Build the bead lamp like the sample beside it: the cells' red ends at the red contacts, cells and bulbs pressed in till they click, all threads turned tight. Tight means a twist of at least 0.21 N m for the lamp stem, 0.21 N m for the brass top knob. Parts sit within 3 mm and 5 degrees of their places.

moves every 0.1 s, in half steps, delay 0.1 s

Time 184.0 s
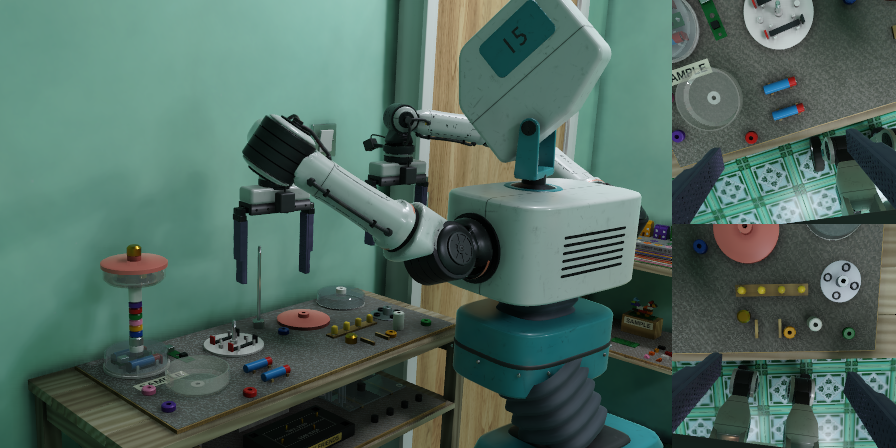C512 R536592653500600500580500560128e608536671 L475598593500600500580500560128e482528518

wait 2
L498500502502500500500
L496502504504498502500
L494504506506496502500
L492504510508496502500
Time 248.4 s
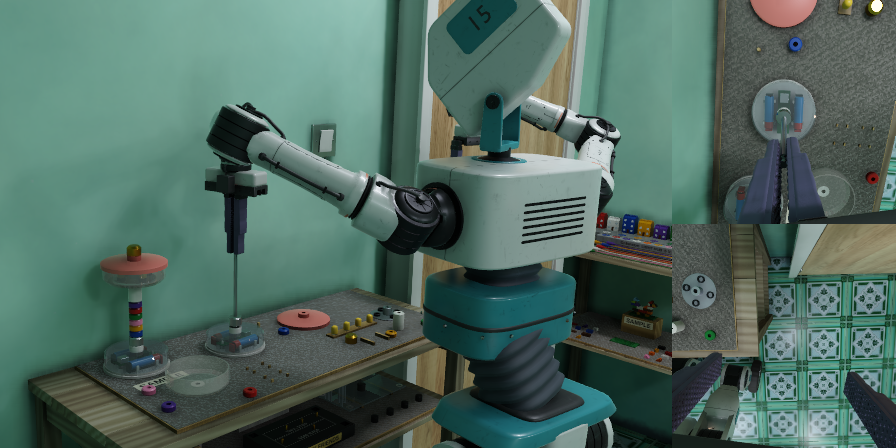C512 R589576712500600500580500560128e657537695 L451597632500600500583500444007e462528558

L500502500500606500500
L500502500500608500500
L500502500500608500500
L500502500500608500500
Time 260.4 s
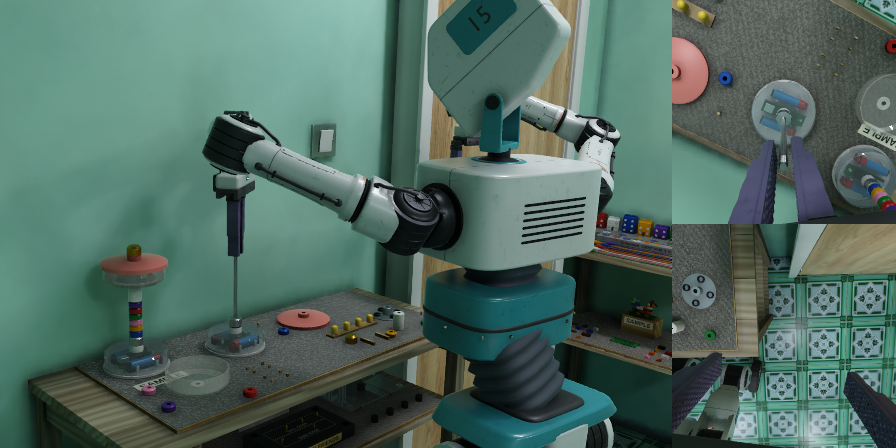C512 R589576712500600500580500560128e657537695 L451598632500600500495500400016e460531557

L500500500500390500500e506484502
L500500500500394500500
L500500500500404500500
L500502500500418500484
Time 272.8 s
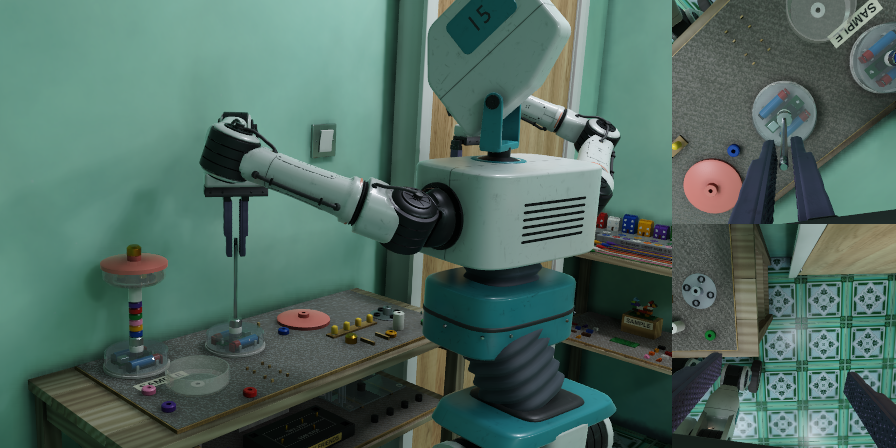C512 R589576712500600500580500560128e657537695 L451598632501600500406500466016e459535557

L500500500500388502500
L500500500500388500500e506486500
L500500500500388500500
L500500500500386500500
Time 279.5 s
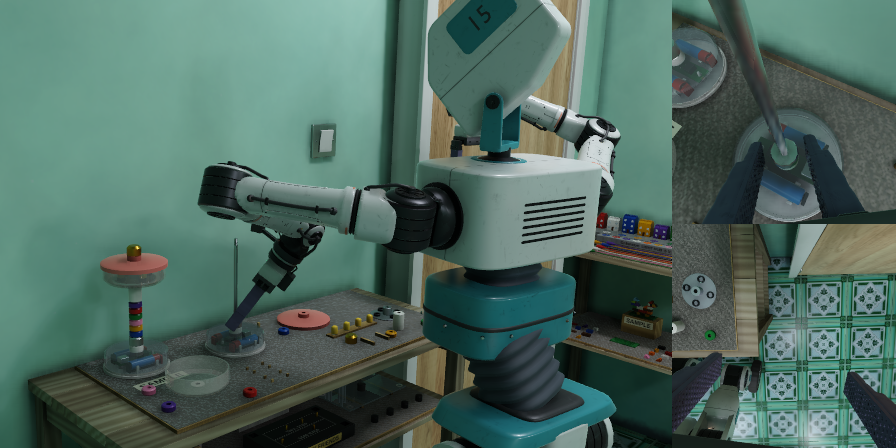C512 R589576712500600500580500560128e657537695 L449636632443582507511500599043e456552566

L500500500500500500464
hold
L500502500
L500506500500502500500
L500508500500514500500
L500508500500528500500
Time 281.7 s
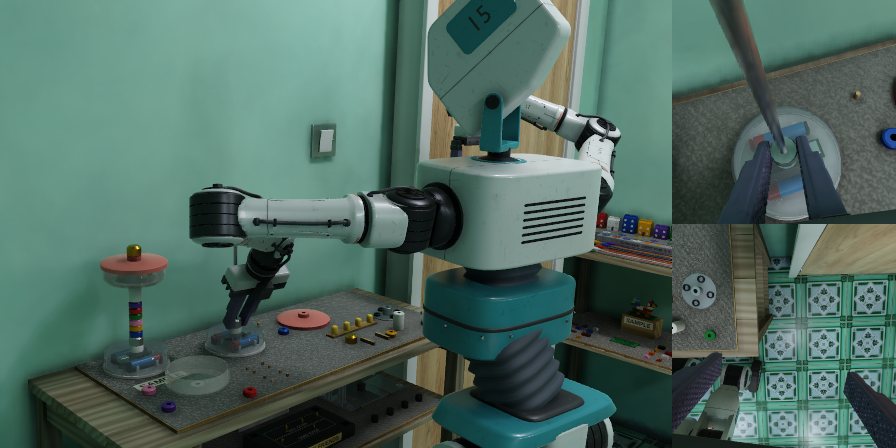C512 R589576712500600500580500560128e657537695 L450636632465582545578500562027e458557533

hold
hold
hold
hold
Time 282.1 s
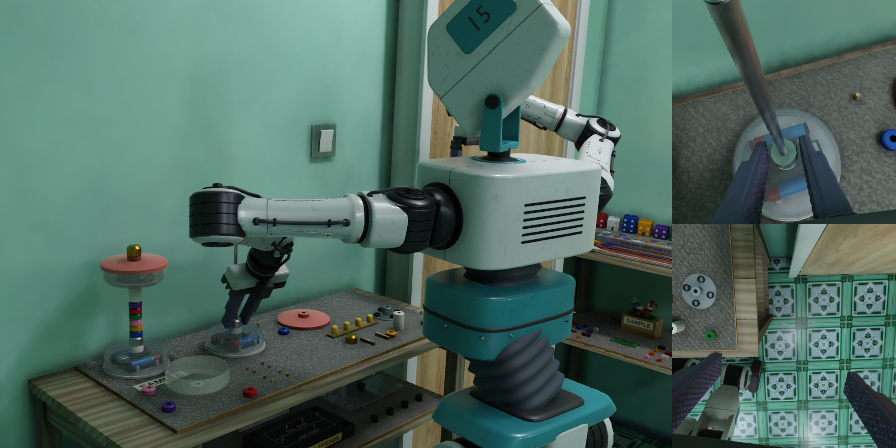C512 R589576712500600500580500560128e657537695 L450636633464582545578500562040e457557533

hold
L502502494
L508498488
L513488475500494500520
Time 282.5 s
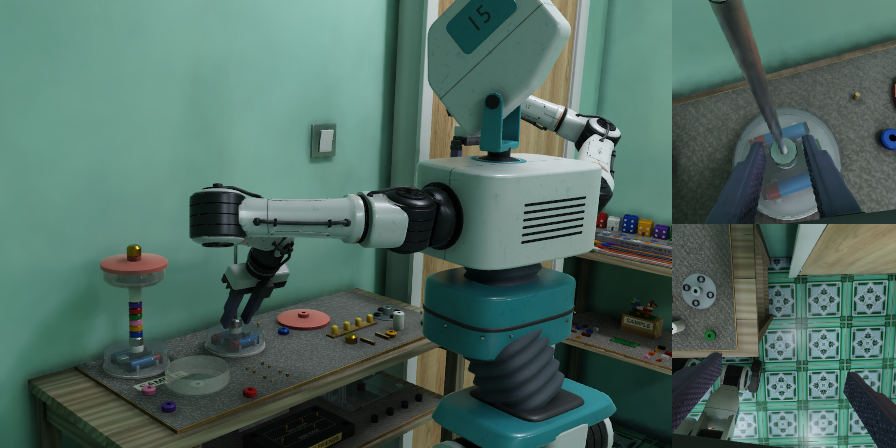C512 R589576712500600500580500560128e657537695 L450636632464582545578500562040e458557533

L516476459498482498500
L512462441496464496500
L499448428496440496500
L491440422496426494500
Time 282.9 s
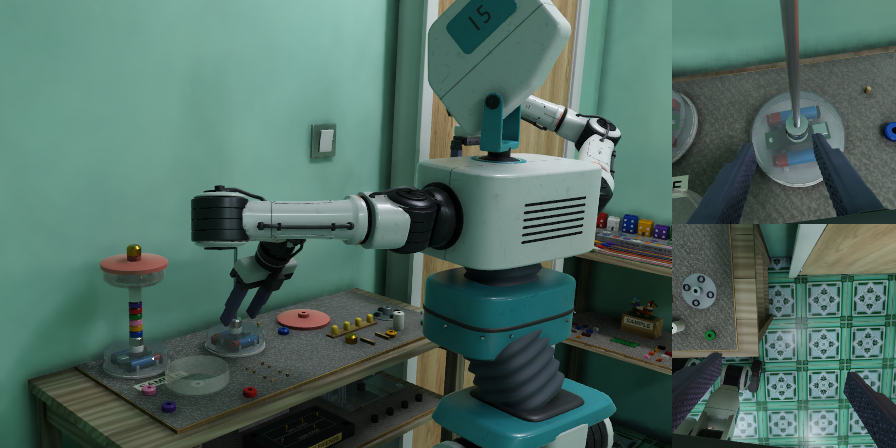C512 R589576712500600500580500560128e657537695 L453629622458583536564500577060e459557528

L491436422496422492500
L493444434496432492500
L496462454498452494500
L497480474498474498500
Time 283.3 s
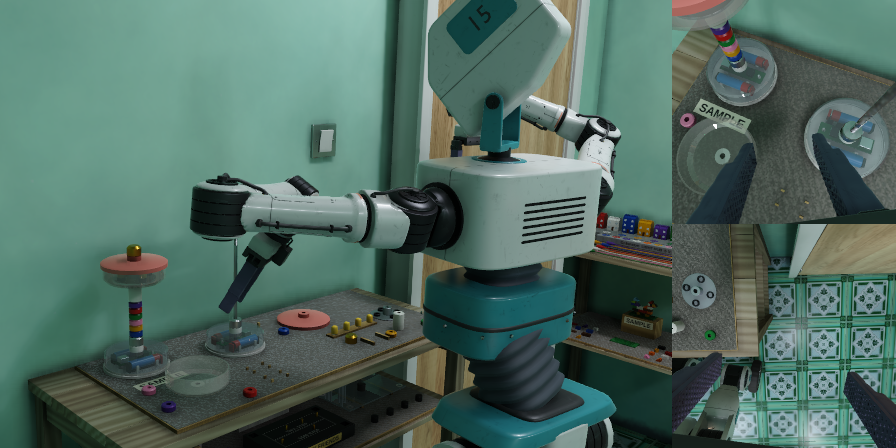C512 R589576712500600500580500560128e657537695 L451616606450586509517499599060e459553530

L498492490498490500500
hold
hold
hold
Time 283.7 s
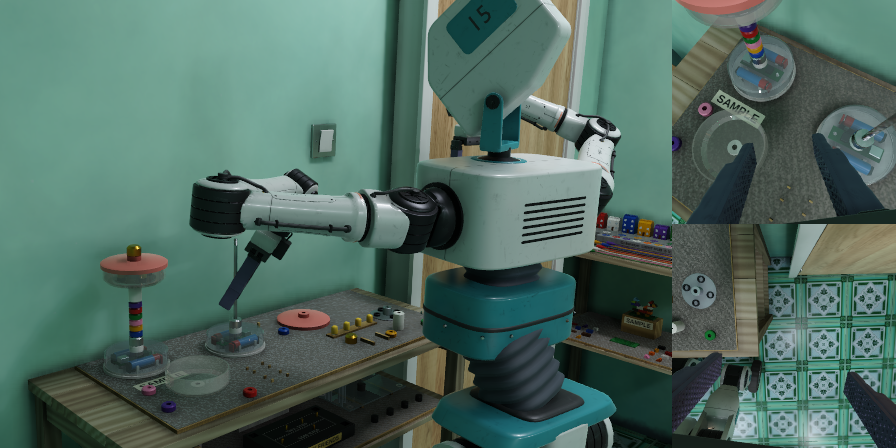C512 R589576712500600500580500560128e657537695 L451615604450587505509500600060e459552531

L507506514500496500482e495484526
L513512530500490500500e488476555
L522520551500484500500e484482591
L533528571500478500500e485484623
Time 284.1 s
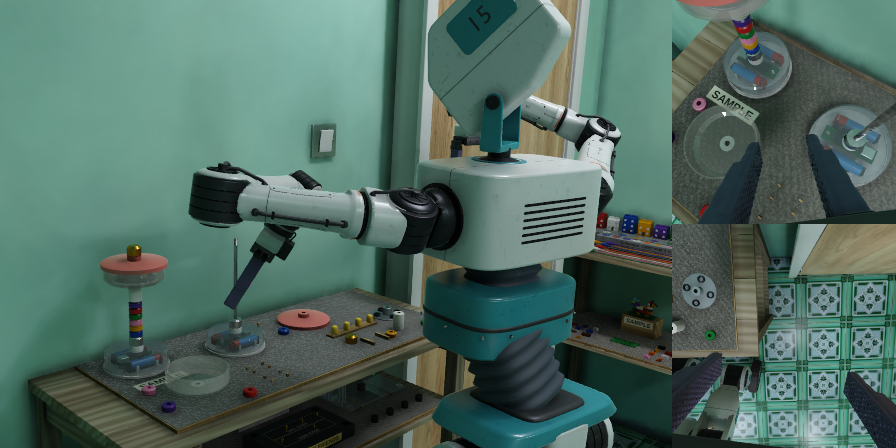C512 R589576712500600500580500560128e657537695 L453616609450586502504500600042e457549537

L539534583500474500500
L541534586500472500500
L541534586502472498500
L541536586502474498500
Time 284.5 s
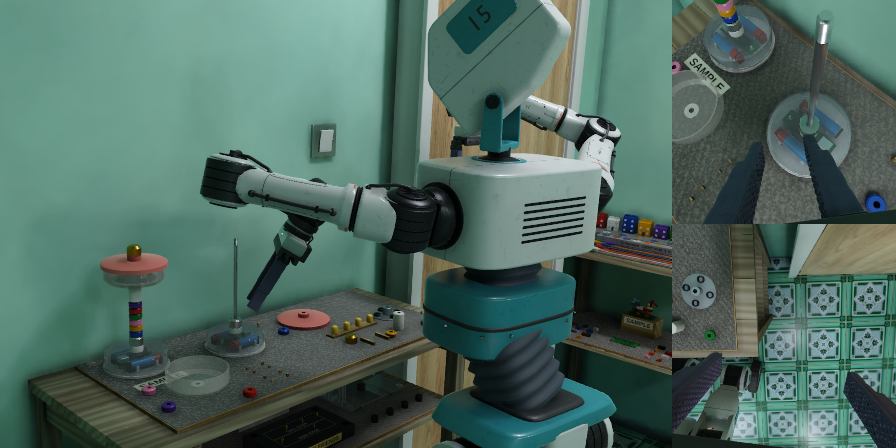C512 R589576712500600500580500560128e657537695 L461624627450586491483501599042e456548567

L541536586502474500500
L541534584502474500500
L537534577502476500500
L531536565502480500500
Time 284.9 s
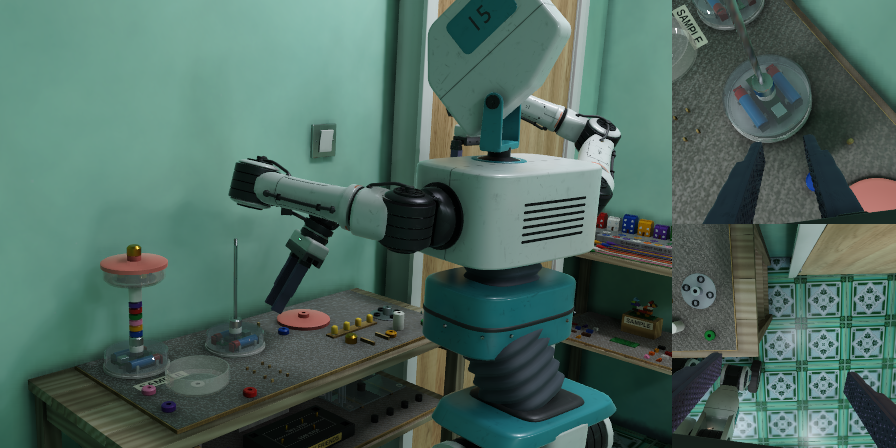C512 R589576712500600500580500560128e657537695 L471632646454587481463501593042e465553593

L518530541502488500500
L507520518
L500510506
hold
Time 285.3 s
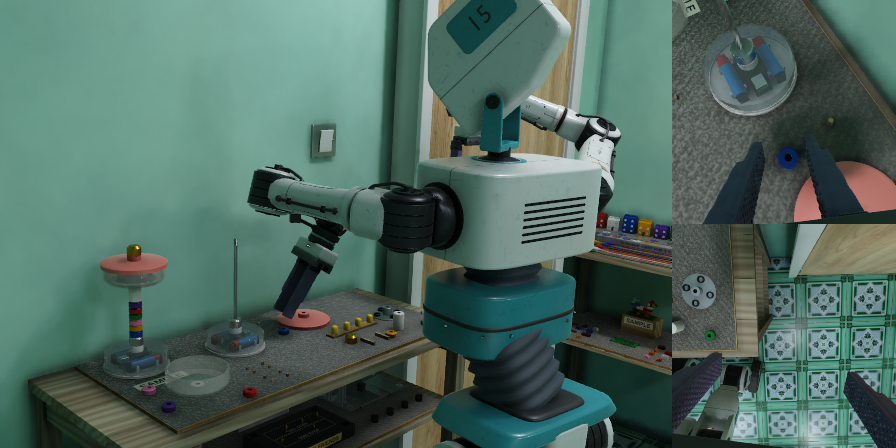C512 R589576712500600500580500560128e657537695 L474637653455587477455500589042e472558604

L500500500500500500500
hold
L498500500
L498508500
L496520498
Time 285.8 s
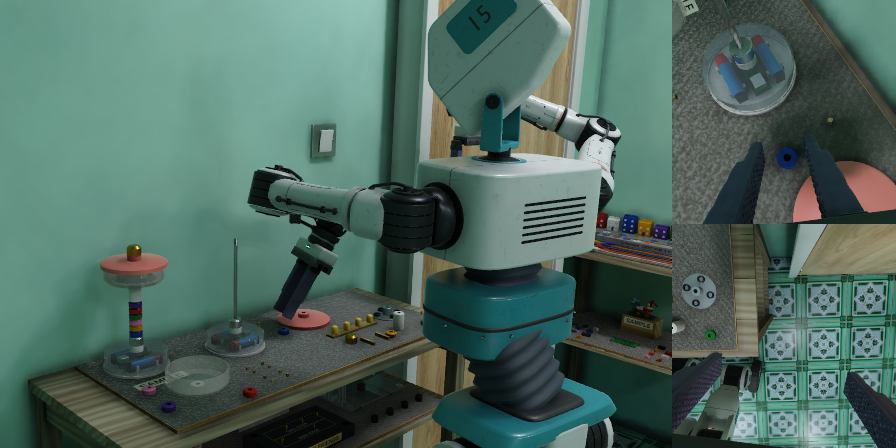C512 R589576712500600500580500560128e657537695 L474638653455587478455500589042e472559604

L498532498
L498540500
L500538502
L500528500
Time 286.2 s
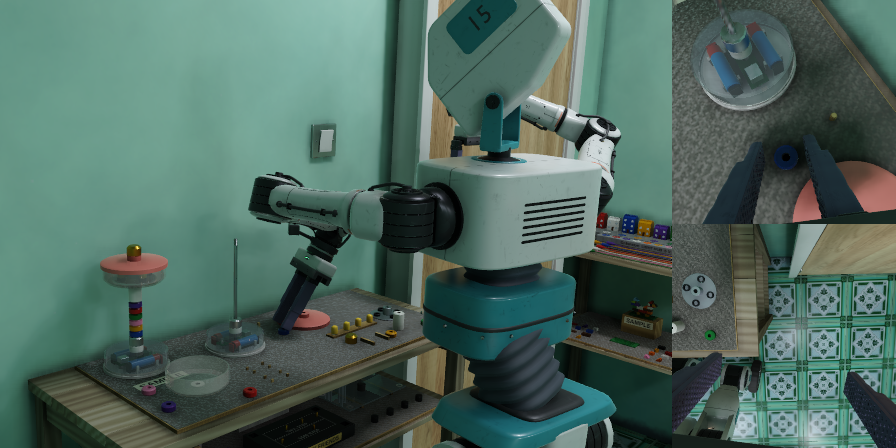C512 R589576712500600500580500560128e657537695 L474645653455587477455500589042e473562604

L500514500
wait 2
L500500500500500500460
L500500500500500500460
L500500500500500500460
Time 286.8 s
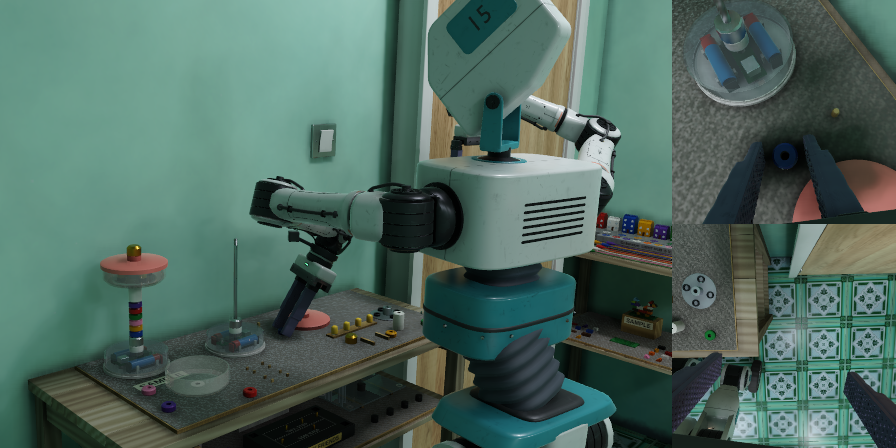C512 R589576712500600500580500560128e657537695 L474648653455587477455500589042e473564605

hold
L500500500500500500477
hold
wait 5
L500490500
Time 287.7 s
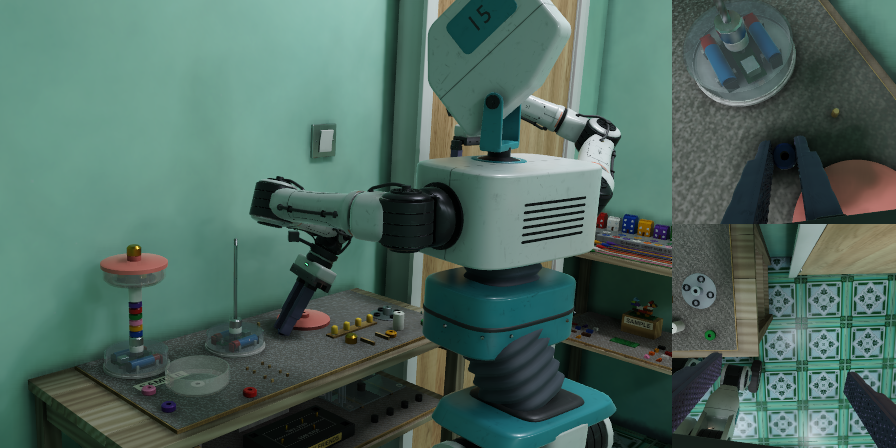C512 R589576712500600500580500560128e657537695 L474648653455587477455500589023e473564605

L498476498500502500500
L492450494500506500500
L486428489500510500500
L479412483500516500500
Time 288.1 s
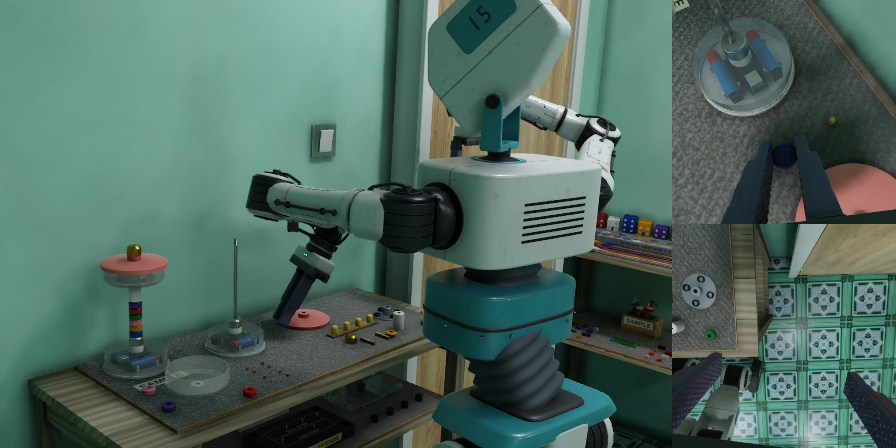C512 R589576712500600500580500560128e657537695 L472640652454587479458500591023e472561603

L475404477498520500500
L471400475498522500500
L471400477498522500500e480440445
L471400477498522500500e488430444
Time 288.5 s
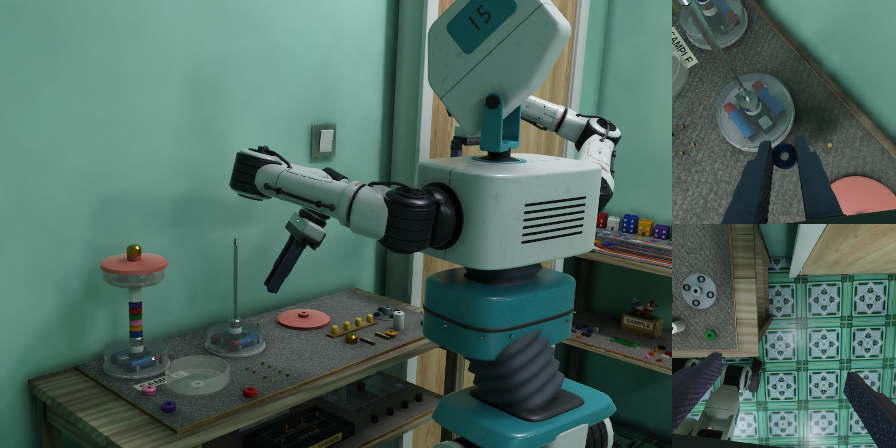C512 R589576712500600500580500560128e657537695 L467618648452587487473499596023e465549592

L471402475498522500500e494426440
L467406469500520500500
L459412464500520500500
L452420458498522500500
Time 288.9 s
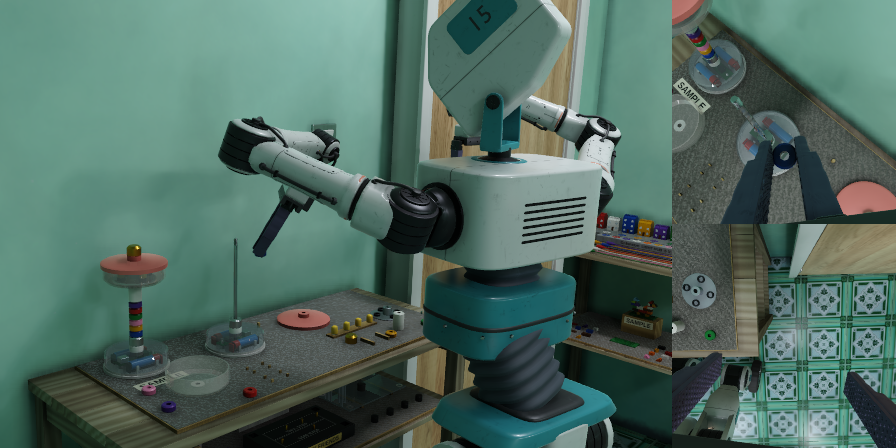C512 R589576712500600500580500560128e657537695 L460597641450587496490499600023e463534578

L450432456498520500500
L461456464500516502500
L473482475500510502500
L486500489
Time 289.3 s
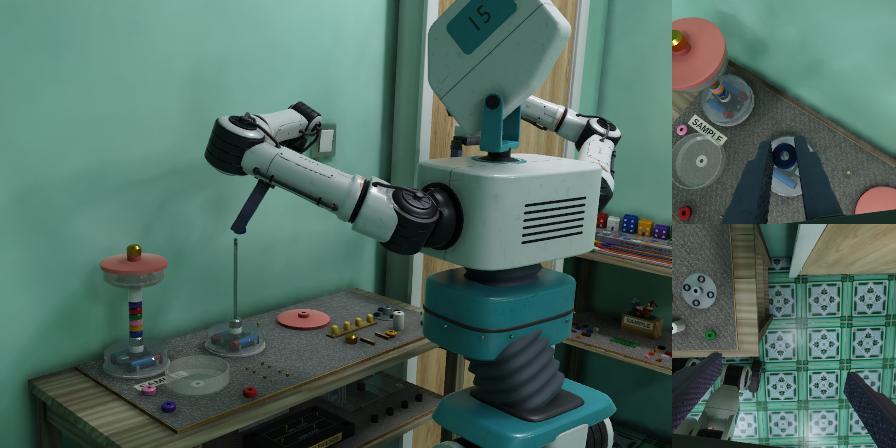C512 R589576712500600500580500560128e657537695 L450584633450587503504499600023e460532561

L494510498498502500500
hold
L500504500
hold
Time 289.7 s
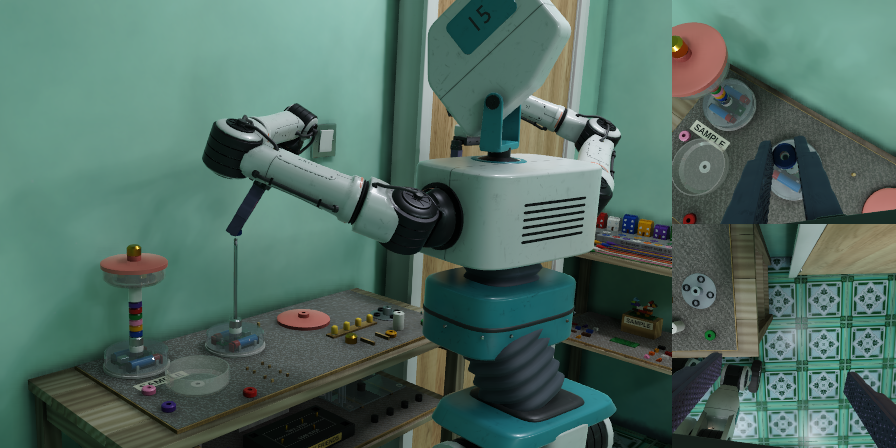C512 R589576712500600500580500560128e657537695 L449586632450587503506500600023e459533559

hold
L500502500
L500506500
L500512500
L500514500
L500510500
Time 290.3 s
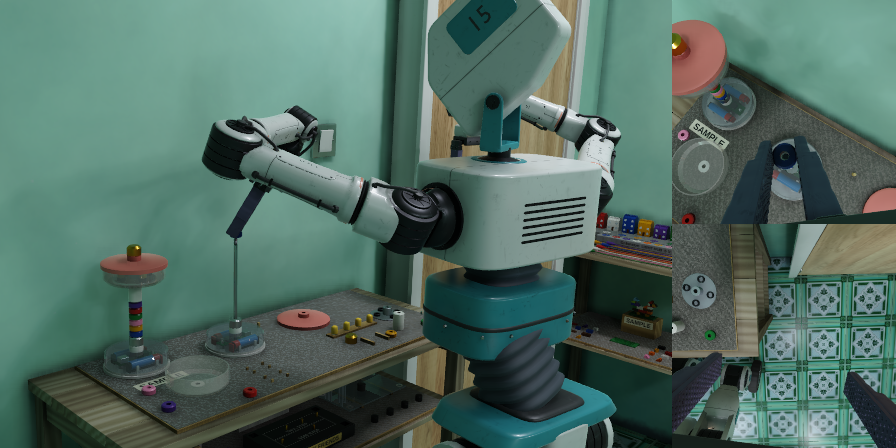C512 R589576712500600500580500560128e657537695 L449587632450587503506500600023e459534559

L500508498
hold
hold
hold
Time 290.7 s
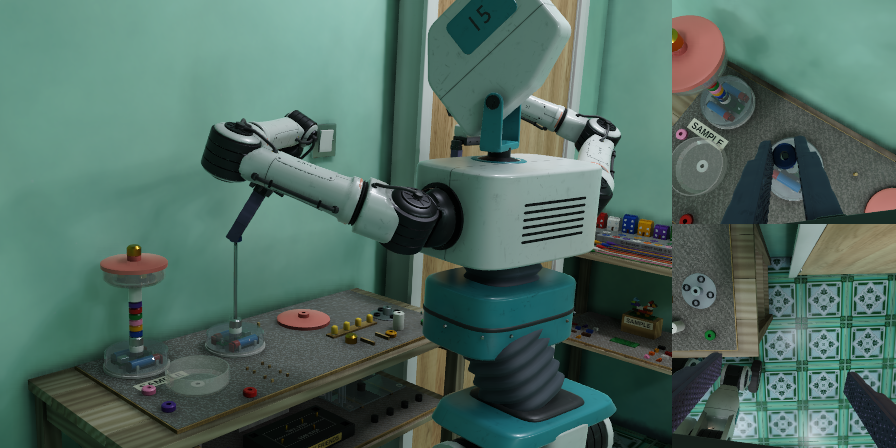C512 R589576712500600500580500560128e657537695 L449589632450587503506500600023e459535559

L500514500
L500532500
L500552500
L500574500
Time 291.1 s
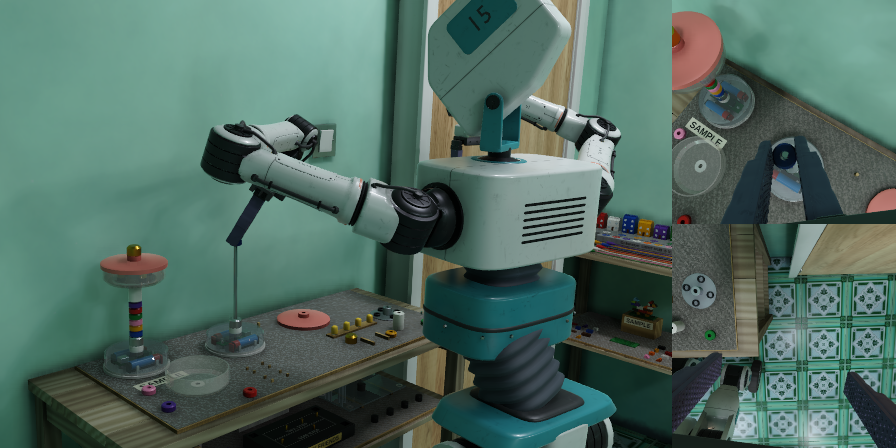C512 R589576712500600500580500560128e657537695 L449591632449586503506500600023e459536559

L494588502e492526502
L500572500
L504566500502500500500
L500570500
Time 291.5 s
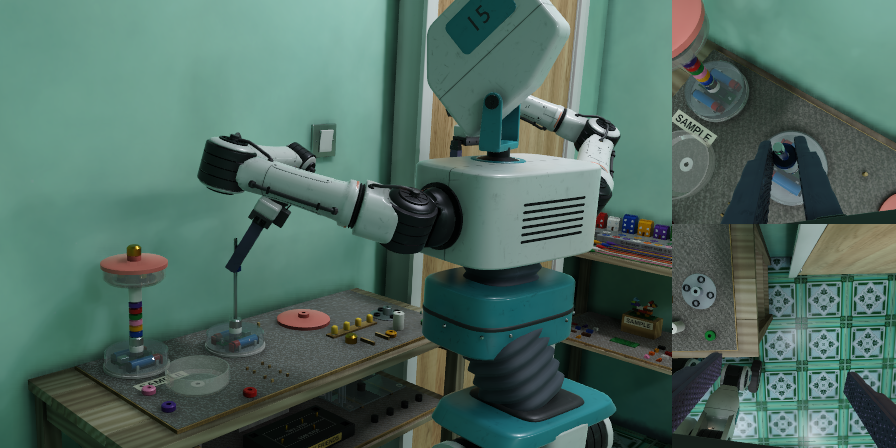C512 R589576712500600500580500560128e657537695 L449607632450587502506501600023e457541560

L500570500
L500566500
L500564500
L500558500500500500513
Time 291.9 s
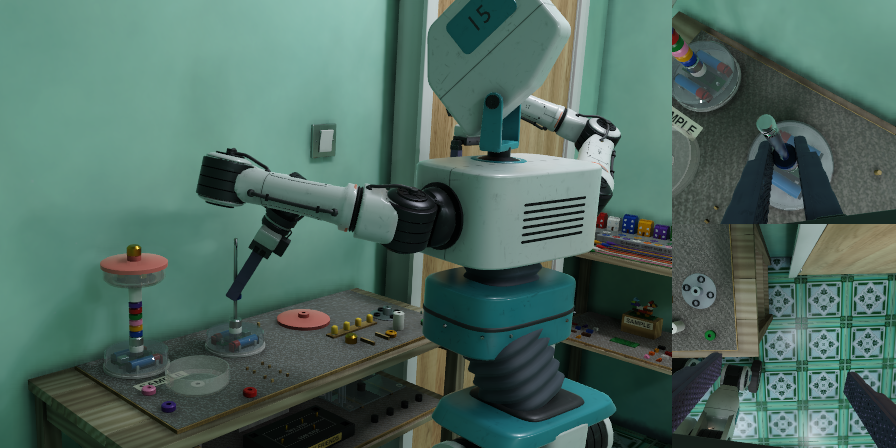C512 R589576712500600500580500560128e657537695 L449622632450587503506500600023e456547562

L500540500
L500520500
L500506500
hold
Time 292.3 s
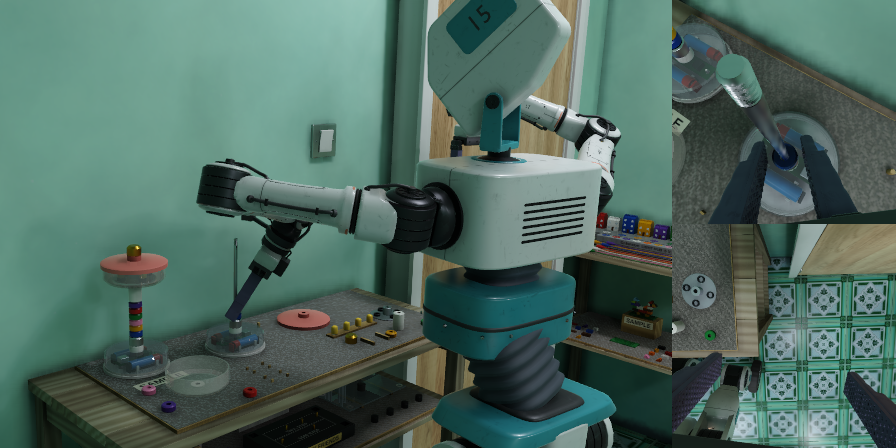C512 R589576712500600500580500560128e657537695 L449632632450587503506500600036e455551563

hold
hold
L500500500
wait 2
L512500500
L526500499500502500500
L548496504500514500500e502490510
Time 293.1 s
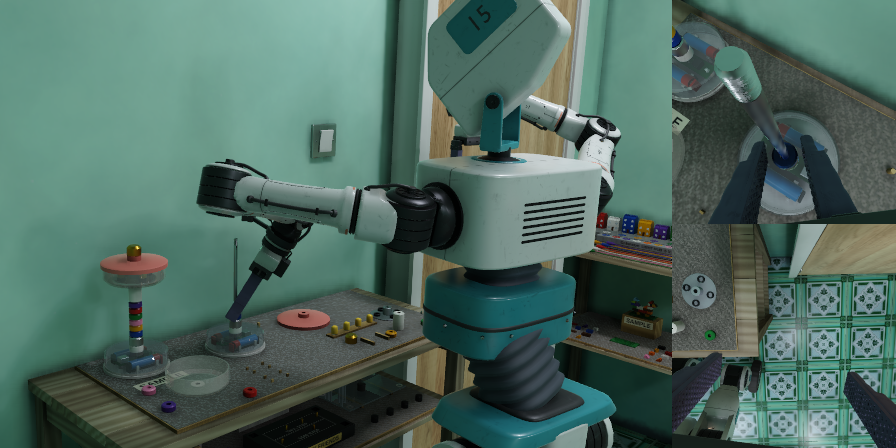C512 R589576712500600500580500560128e657537695 L450632632450587503506500600036e456551564

L573490513500530500500e505488516
L593482526500552500500e504484512
L606476538500572500506
L612474542500582500500
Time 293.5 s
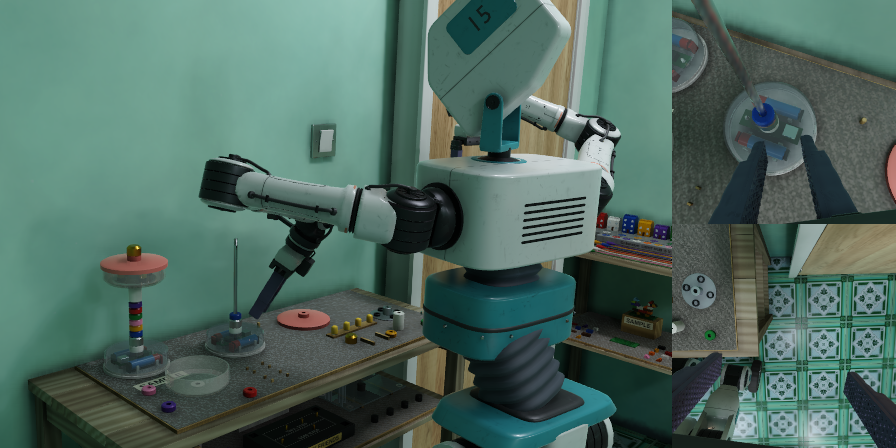C512 R589576712500600500580500560128e657537695 L465630635452586515529500596036e456549566

L616474541500586498500
L618480541500588498500
L620490539500588500500e505486514
L620508539500588500500
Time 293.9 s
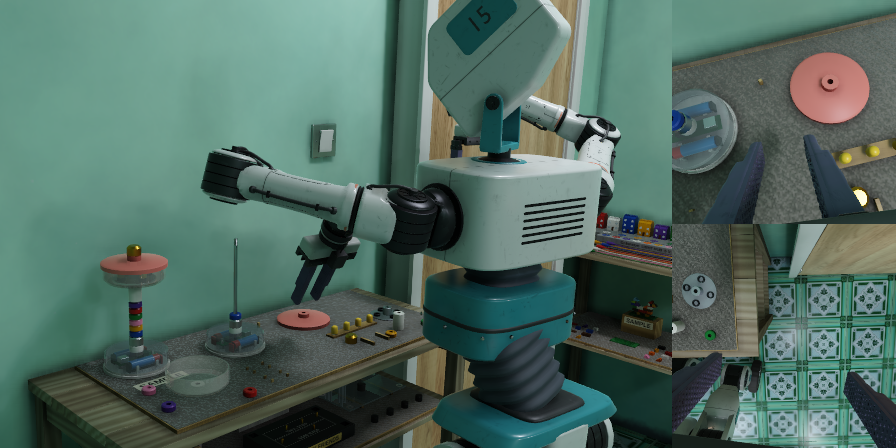C512 R589576712500600500580500560128e657537695 L491624644471587541581500558042e457546568

L619524535500588498500
L619534533500588498500
L617536531500586498500
L607538526500578498500e520502559
